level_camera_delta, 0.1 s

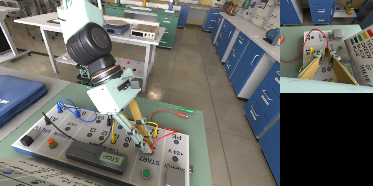R 53 412 270, 51 81 -30, -49 -2 -87, 13. Camera 1279, 5 61 79, 100 -8 0

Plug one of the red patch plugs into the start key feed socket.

R500502501501500501511
